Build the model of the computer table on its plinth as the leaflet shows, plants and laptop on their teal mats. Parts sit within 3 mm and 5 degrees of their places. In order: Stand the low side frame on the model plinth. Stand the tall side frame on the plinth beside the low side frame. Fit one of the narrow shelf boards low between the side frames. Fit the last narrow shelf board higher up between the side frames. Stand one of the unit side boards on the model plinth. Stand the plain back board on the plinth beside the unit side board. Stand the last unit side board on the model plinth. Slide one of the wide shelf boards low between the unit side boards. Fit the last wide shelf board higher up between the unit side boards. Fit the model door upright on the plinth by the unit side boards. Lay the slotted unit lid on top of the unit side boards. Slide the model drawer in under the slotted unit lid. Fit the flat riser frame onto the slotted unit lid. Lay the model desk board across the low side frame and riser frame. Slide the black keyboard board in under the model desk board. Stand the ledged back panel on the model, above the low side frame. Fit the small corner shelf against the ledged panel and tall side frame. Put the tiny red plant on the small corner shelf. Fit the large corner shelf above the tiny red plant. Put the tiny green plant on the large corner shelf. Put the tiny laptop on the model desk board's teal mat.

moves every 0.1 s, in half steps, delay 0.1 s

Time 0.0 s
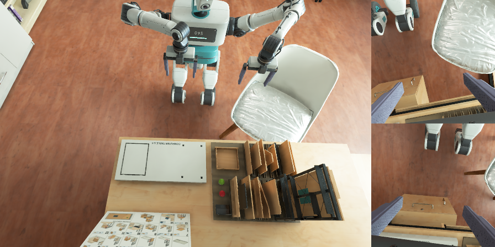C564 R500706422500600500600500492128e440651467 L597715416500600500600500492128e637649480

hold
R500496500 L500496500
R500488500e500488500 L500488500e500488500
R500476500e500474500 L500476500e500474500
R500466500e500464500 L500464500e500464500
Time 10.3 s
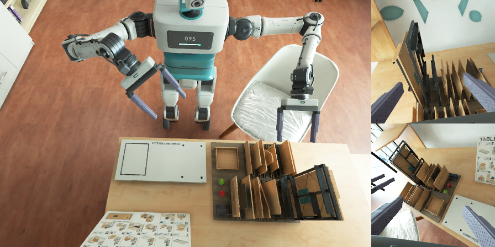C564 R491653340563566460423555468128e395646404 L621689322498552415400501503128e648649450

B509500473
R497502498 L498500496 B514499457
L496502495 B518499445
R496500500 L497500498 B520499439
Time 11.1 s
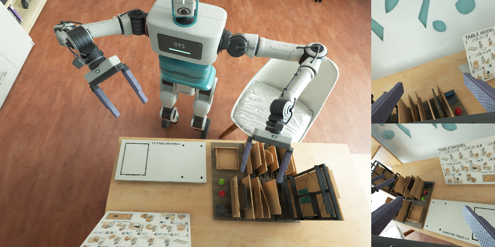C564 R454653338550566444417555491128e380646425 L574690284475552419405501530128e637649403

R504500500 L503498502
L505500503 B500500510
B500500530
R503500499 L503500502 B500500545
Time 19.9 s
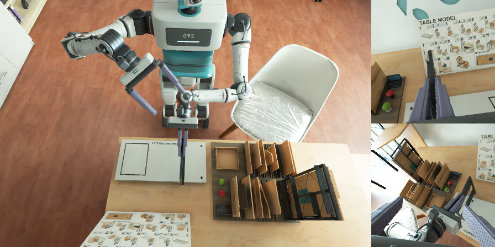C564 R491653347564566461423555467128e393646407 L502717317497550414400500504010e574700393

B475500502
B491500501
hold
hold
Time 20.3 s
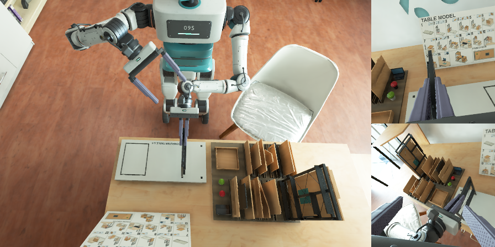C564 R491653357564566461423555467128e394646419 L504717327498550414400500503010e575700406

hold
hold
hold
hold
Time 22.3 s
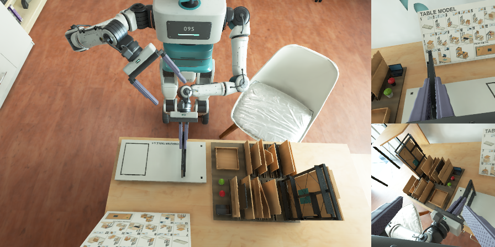C564 R491653356564566461423555467128e394646418 L503725326498550414400501502010e575703407

L502510501
L502510501
L500510500
L500508500
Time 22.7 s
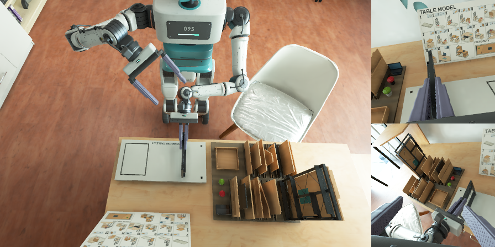C564 R491653356564566461423555467128e394646418 L504727326498550413400501503010e575704408

L500504500
L500502500
hold
hold
L500502500500500500510
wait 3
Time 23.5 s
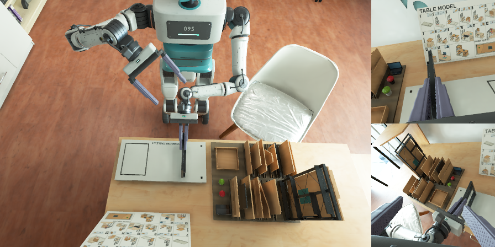C564 R491653356564566461423555467128e394646418 L503728326498550414400501502010e575704408

hold
hold
L500494507
L500480531
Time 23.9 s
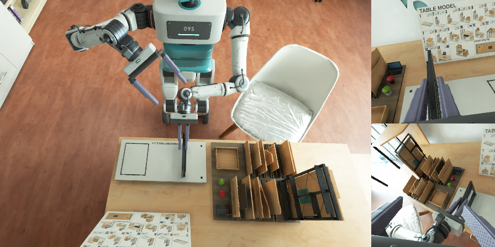C564 R491653356564566461423555467128e394646418 L503728326498550414400501502020e575704408

L500468554
L500462566
L502462567
L502462567
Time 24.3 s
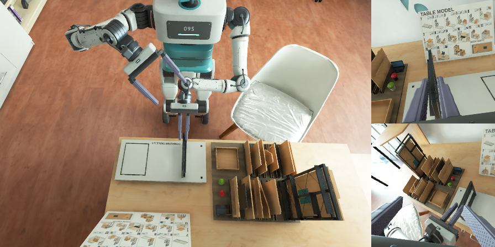C564 R491653356564566461423555467128e394646418 L504722336498550414400500503020e577705409

L502466559
L501480533
L499494509
hold
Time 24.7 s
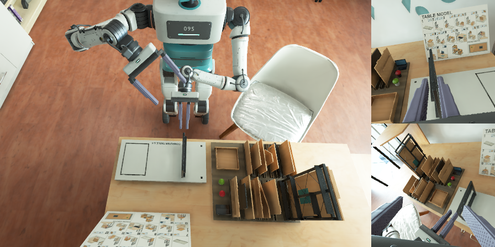C564 R491653356564566461423555467128e394646418 L504715348498550414400501503020e577706409

hold
hold
hold
B506500498
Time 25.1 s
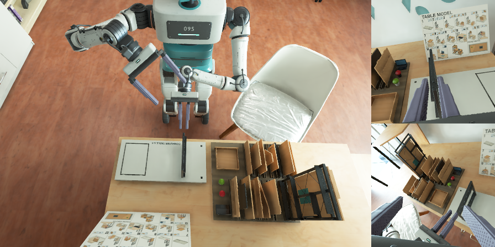C564 R491653356564566461423555467128e394646418 L504715348498550414400501502020e576705409

B518500494
B531500489
L500504496 B536500487
B529500490
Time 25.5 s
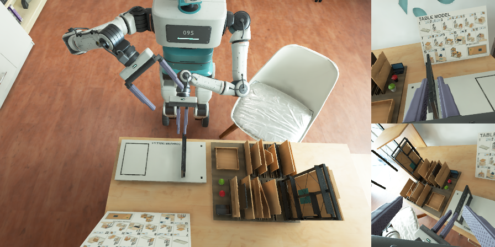C564 R489653350563566460422554468128e393646413 L501715341497550413400501504020e575705401

B513500496
hold
hold
hold
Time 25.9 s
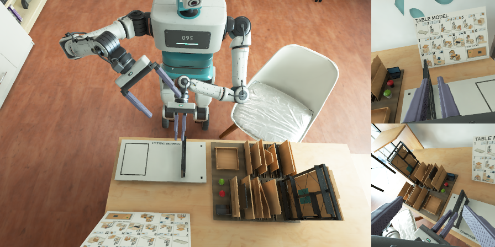C564 R486653342563566459422555470128e391646407 L499715333495550414400501506020e573705392

hold
hold
hold
hold
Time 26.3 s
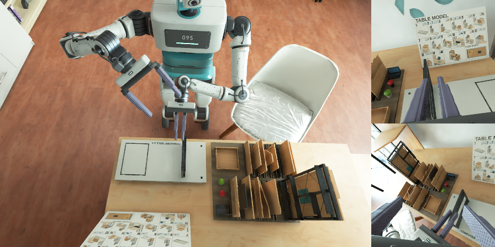C564 R487653342563566459422555470128e391646408 L499715334495550414400501506020e573705392

hold
hold
L518498497500500500506
L543498491497500501500
L570496484496500500500
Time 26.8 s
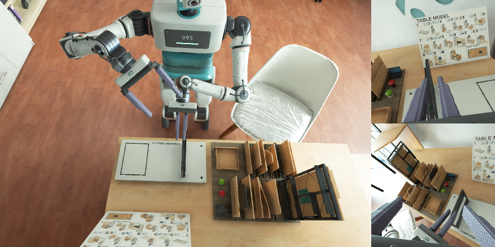C564 R486653342563566459422555470128e391646408 L502715333495550413400501506020e575705392

L591494480496500500500
L607494477495498501500
L613494474493498500500
L616492474494500499500
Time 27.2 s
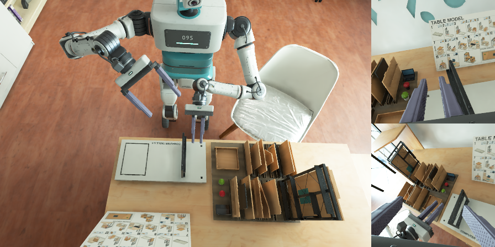C564 R487653342563566459422555470128e391646408 L523714328495546411400500505026e595704396

L615492475494500499500
L615492475493498500500
L616492474493498500500
L616494474493498500500
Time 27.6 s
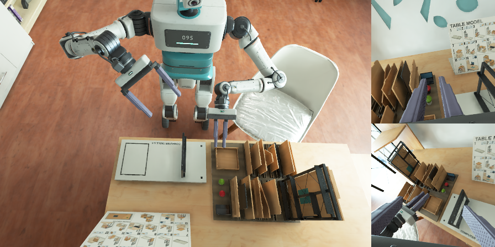C564 R487653342563566459422555469128e391646408 L545712323496542409400501505026e619696408

L615494475494498499500
L615492475494498499500
L616492474493500500500
L615494475495500501500
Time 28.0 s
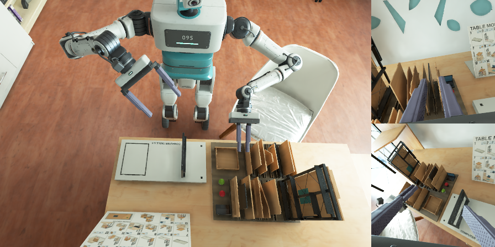C564 R487653342563566459422555469128e391646408 L574710317497537407400501504026e635683423

L615492475493498500500
L615494475493498500500
L616492474494500499500
L615492475494500499500
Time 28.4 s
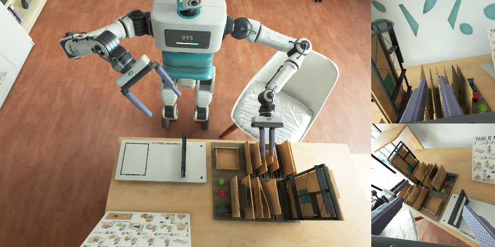C564 R486653342563566459422555470128e391646408 L597709312497533406400501503026e643671435

L612492476493498500500
L608494476495498501500
L599494478496500500500
L576494485496500500500
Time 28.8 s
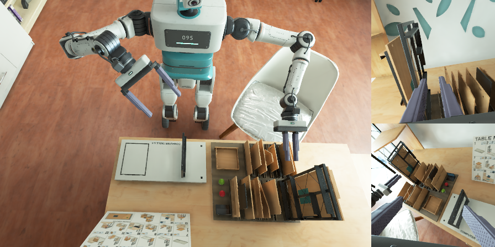C564 R487653342563566459422555470128e391646408 L622708307497528404400501503026e645665440

L550498490
L525500494498498499500
hold
hold
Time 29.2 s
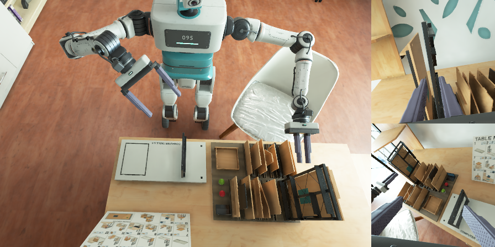C564 R487653342563566459422555470128e391646408 L635707304497526404400501503026e645666440

hold
L498502487
L499508471500498500500
L498512457
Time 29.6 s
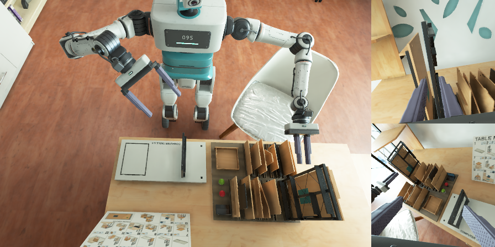C564 R487653342563566459422555470128e391646408 L635707302498526403400502502026e645667439

L500514446
L498516441
L498516441
L498516441
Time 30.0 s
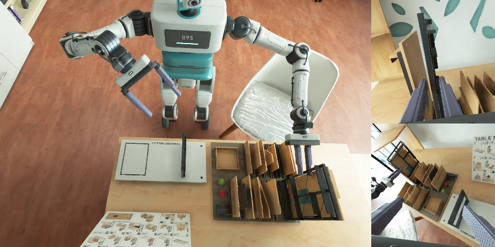C564 R487653342562566459422555470128e391646408 L634710292498526403400502502026e641672429

L498516441
L497516442
L500514446
L500512453
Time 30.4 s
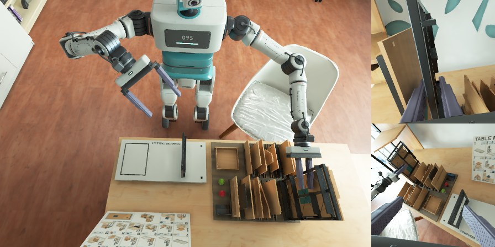C564 R487653342562566459422555470128e391646408 L634714278498526403400502502026e634676416

L499510462
L500508477
L500504488
L500502496
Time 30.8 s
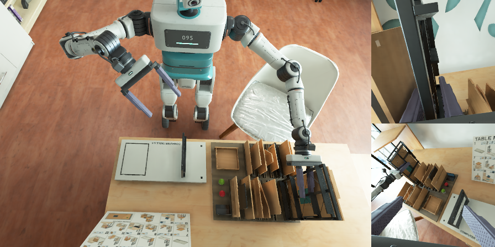C564 R486653342562566459422555470128e391646408 L634716270498526403400502502026e628678407

hold
hold
L500500500500500500474
hold
hold
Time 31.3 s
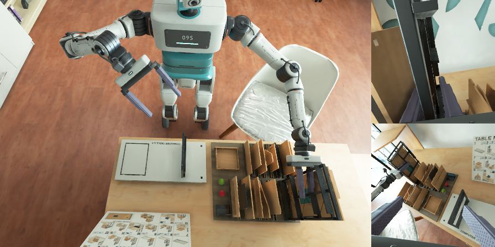C564 R487653342563566459422555470128e391646408 L634716269499526403400502502026e627678406

hold
hold
L498500499500498500500
hold
hold
